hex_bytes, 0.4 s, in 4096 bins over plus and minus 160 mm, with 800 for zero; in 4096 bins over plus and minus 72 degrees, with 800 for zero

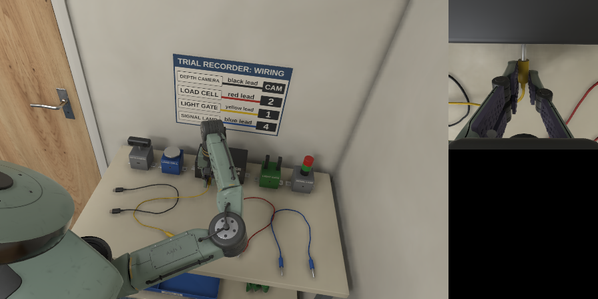R 1 881 808, 0 100 0, 99 0 -13, 12. Base. Camera 933, 4 66 75, 100 -7 0

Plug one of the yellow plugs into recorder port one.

87A7FF7FF7FA8087FFFFF800800800
